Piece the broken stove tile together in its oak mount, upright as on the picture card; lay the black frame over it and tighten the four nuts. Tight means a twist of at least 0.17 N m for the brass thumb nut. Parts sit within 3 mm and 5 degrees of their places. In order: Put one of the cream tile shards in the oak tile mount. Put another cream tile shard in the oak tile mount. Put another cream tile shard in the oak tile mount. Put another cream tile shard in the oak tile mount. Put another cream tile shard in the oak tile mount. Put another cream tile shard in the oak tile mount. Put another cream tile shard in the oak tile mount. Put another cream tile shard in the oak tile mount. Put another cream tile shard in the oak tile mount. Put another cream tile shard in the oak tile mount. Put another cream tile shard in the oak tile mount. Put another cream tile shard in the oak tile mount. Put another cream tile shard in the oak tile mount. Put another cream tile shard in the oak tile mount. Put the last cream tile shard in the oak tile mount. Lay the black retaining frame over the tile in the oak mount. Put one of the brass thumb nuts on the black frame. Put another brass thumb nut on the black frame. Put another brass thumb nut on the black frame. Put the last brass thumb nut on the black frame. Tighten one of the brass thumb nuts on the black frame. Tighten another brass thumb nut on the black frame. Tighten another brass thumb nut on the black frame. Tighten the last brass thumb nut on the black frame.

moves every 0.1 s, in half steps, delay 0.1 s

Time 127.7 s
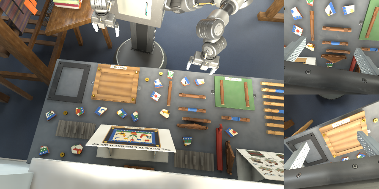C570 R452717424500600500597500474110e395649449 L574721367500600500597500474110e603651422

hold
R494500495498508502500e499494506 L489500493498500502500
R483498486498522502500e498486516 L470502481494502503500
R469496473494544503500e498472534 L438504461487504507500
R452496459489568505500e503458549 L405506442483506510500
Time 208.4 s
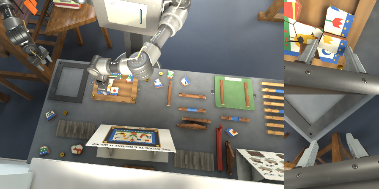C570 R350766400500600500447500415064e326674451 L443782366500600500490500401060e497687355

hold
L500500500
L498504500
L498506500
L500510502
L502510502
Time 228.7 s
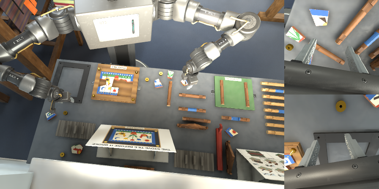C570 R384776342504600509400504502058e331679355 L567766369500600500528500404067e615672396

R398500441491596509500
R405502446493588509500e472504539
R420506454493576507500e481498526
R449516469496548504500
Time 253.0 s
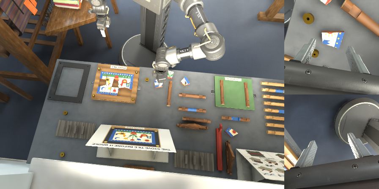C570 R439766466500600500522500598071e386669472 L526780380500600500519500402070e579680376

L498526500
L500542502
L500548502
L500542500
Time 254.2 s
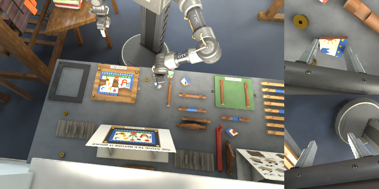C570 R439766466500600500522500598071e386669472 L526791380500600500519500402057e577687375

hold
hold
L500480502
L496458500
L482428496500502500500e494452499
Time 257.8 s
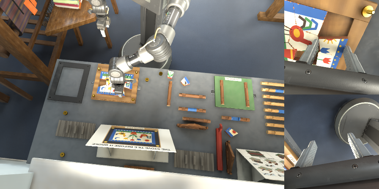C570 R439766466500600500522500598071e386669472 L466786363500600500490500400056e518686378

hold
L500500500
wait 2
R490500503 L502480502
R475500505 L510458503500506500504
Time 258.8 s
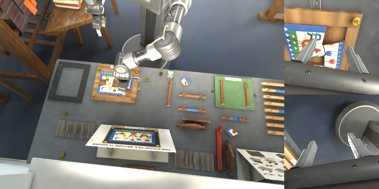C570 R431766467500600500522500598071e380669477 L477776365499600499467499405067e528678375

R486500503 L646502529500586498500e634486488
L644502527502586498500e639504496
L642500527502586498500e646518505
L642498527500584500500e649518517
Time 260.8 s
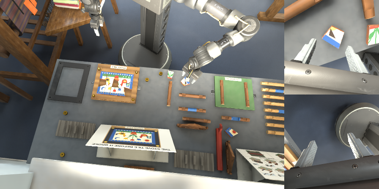C570 R428766468500600500522500598071e377669481 L574780383500600500428500570067e625687406

L498526500
L500540502
L500546500
L500542500
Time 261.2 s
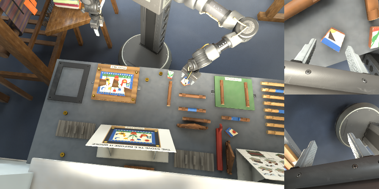C570 R428766468500600500522500598071e377669481 L574785383500600500428500570067e624687404

L500530500
L500516502
hold
L500500500
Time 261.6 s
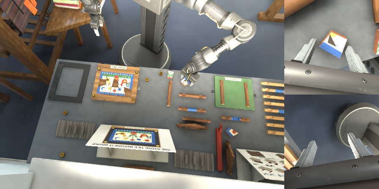C570 R428766467500600500522500598071e377669481 L574791383500600500428500570067e621688402

L500498500500500500478
hold
hold
L500500500
hold
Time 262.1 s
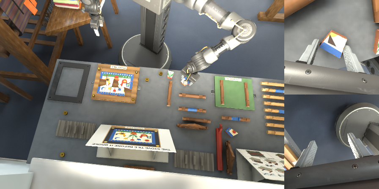C570 R428766468500600500522500598071e377669481 L574791383500600500428500570054e621688402

hold
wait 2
L500478500
L496454500500498500500
L476424500500488500500
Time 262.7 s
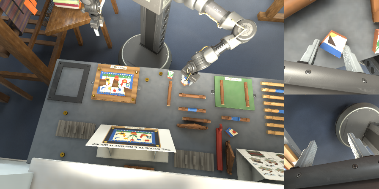C570 R428766467500600500522500598071e377669481 L574788383500600500428500570053e622688402

L448410501502474500500
Re500500500 L408428499504452498500e440480440
L376464495504434498500e401478409
L356492495504426496500
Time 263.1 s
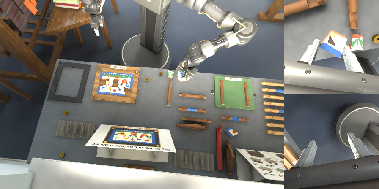C570 R428766468499600500522500598071e377669481 L562774383500600501414499551053e619685399

L352496495504424498500
L352498497504422498500
L356498497502422498500
L354498497502422498500e354490449
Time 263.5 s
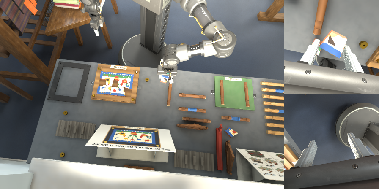C570 R428766467500600500522500598071e377669481 L533773382501600504400501501053e592682380

L354498497502422498500
L354498497502422496500e352488475
L356500497502422496500e355490487
L356498495502424496500e360492498
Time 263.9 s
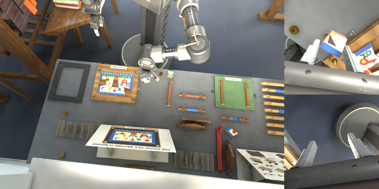C570 R428766467500600500522500598071e377669481 L504773381501600506413504450053e562681372

L356498495502424496500
L356500497503422494500e361500518
L358500495503422494500e362502530
L356498495501424494500e361504540
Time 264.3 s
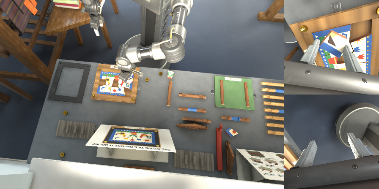C570 R428766467500600500522500598071e377669481 L475773381501600509451508413053e534680374

L356496497501424494500e362514552
L360498498501426492500e354514569
L370504497503430492500e356512588
L394514497501442494500e375520586
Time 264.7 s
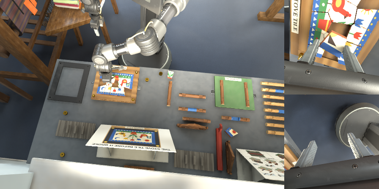C570 R428766468500600500522500598071e377669481 L447773380502599511501511401053e505682384

L424528498498458496500e403538578
L460538502498478500500
L486538501
L500526498
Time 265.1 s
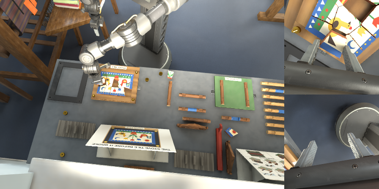C570 R428766468500600500522500598071e377669481 L433779381501599512526511404053e485688400

L502512500500500500500
hold
hold
hold
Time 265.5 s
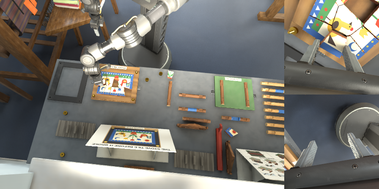C570 R428766468500600500522500598071e377669481 L433781381501599512526511404053e484691401

L502500498
L502502496
L502506498
L500510500
L500508500
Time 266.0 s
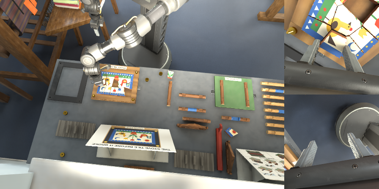C570 R428766468500600500522500598071e377669481 L433782380501599512526511404053e484691401

L500504498
L502504498496500500500
L502506500490500501500
L502506500486500501500
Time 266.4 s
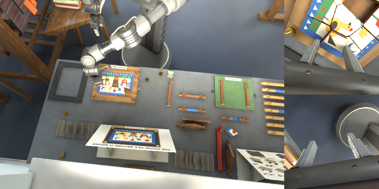C570 R428766468500600500522500598071e377669481 L433783380501599511526510404053e484692401

L500506500486500503500
L500506500490500501500
L500508500494500501500
L500508500
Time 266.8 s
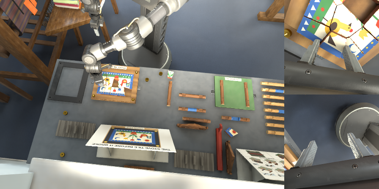C570 R428766468500600500522500598071e377669481 L433784380500600502526502403053e487691398

L500504502
L500500502498500500514
L500500502498500500507
hold
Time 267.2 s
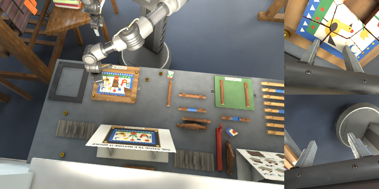C570 R428766467500600500522500598071e377669481 L433786381500600500526500403054e487692398

hold
hold
hold
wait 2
L502480500
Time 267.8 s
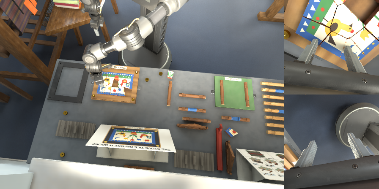C570 R428766468500600500522500598071e377669481 L433786381500600500526500403060e487692398

L510460501500502500508
L542448504500508500500
L581452510500514500500
L615468514502520500500
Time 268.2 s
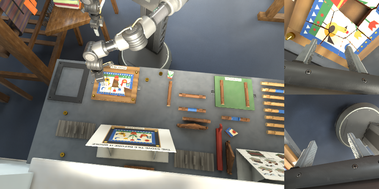C570 R428766468500600500522500598071e377669481 L438778381500600500523500403068e491687394

L631488516502526500500e626472427
L639498518502528500500e627482441
L639500520500526500500e626484451
L641502521500526498500e621492462
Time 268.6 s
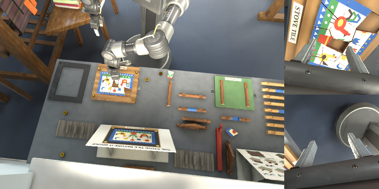C570 R428766467500600500522500598071e376669481 L463776384499600500506500400068e515680379

L639500518502526498500e618488472
L643502519502528498500
L639500518502528498500
L641502521500528498500
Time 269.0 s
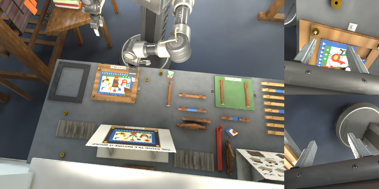C570 R428766468500600500522500598071e376669481 L491776388499600500487500401068e540678373

L639500520500526500500
L641500521500526500500
L639500518502526498500e638502524
L637500518502526498500e639502536
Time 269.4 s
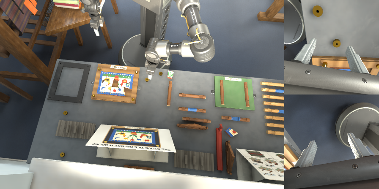C570 R428766468500600500522500598071e376669481 L519776391499600500469499405068e567679373

L633500518500526498500
L621502519500522500500
L601506516500518500500
L563516509500512498500
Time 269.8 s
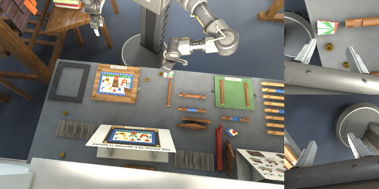C570 R428766468500600500522500598071e376669481 L544776395499600500454500411068e595681382

L530524503500506498500
L508520499
hold
hold
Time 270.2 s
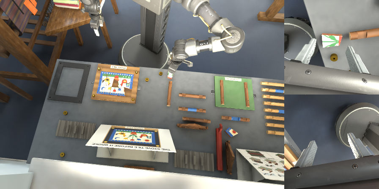C570 R428766467500600500522500598071e377669481 L550780395500600500450500413068e604684387

hold
hold
L498512502
L498526502
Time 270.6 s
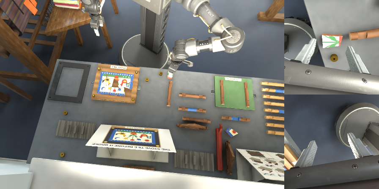C570 R428766468500600500522500598071e377669481 L550780395500600500451500413068e604684387

L500540502
L500546502
L500542502e492526497
L498530500e498524500
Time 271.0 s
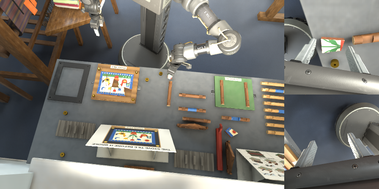C570 R428766468500600500522500598071e377669481 L550788396500600500451500413068e602687386

L500516500e498514502
hold
hold
L498498500500500500478
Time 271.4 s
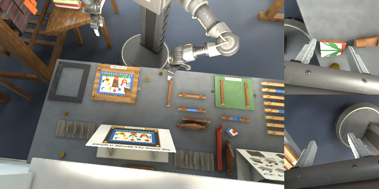C570 R428766468500600500522500598071e377669481 L550791396500600500451500413068e601690386

hold
L500500500
hold
hold
hold
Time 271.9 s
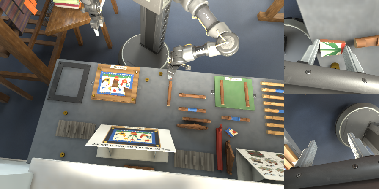C570 R428766468500600500522500598071e377669481 L550791396500600500451500413054e601690386

L500480500500500500490
L498456500500504500500
L482424498498516500500
L460408494498534500500
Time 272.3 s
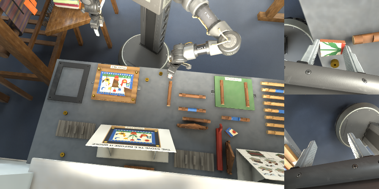C570 R428766467500600500522500598071e377669481 L549785396500600500449500414054e602688386

L429430487498560498500e428458460
L406462480498584496500e389468446
L392488479496596496500e369478446
L388496478496598498500
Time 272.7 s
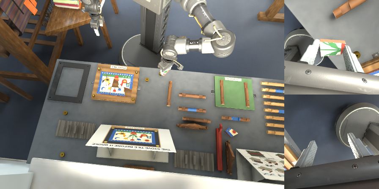C570 R428766468500600500522500598071e377669481 L535773393501600499417500445054e590681380

L389498481496596498500
L391498481498596496500
L391500481498596496500
L389500481498598496500e386488492
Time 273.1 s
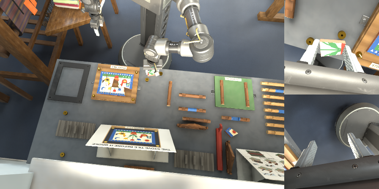C570 R428766468500600500522500598071e377669481 L513773389502600496400502508054e566679373

L391500481499598494500
L390498479499598494500
L389500481499598494500
L389498481499598494500
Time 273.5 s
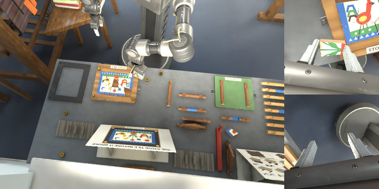C570 R428766468500600500522500598071e377669481 L491773385503600494427506568054e543677373

L391498481499598492500e393486525
L392498479499596492500e394484531
L396498479499594492500e398486538
L403502482499588492500
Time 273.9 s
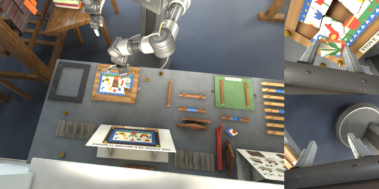C570 R428766468500600500522500598071e377669481 L469773381504600492486509599054e521675377

L421514484499572494500
L443528486498552496500
L471538489500528498500
L493538493
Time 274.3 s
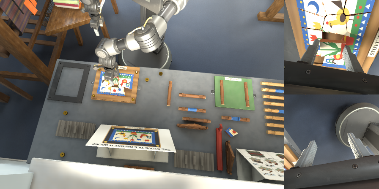C570 R428766468500600500522500598071e377669481 L455777378504599489530509595054e505676385

L502524496500502500500
hold
L500500500
hold
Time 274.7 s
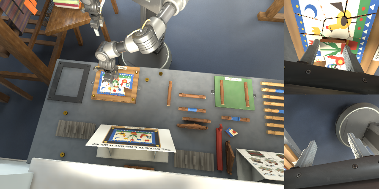C570 R428766467500600500522500598071e377669481 L455781378504599489533509594054e503680385

hold
L500502500
L502504500
L502506500
L500508500
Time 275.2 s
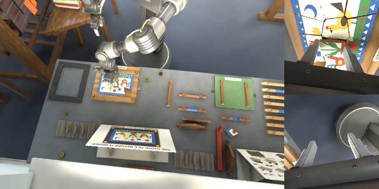C570 R428766468500600500522500598071e377669481 L455782378504599489533509594054e503680385

L500508502
L499506506
L499504506502500502500
L500504504508500505500
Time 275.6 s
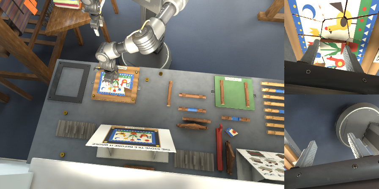C570 R428766468500600500522500598071e377669481 L455783378504599489533509594054e503681386

L502506500514500505500
L502506498514500505500
L502508498512500505500
L500508500
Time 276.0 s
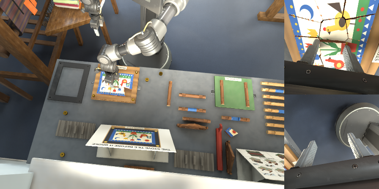C570 R428766468500600500522500598071e377669481 L455784378501600496532503595054e506682384

L500508500504500502500
hold
L500500498500500500514
L500500500500500500507
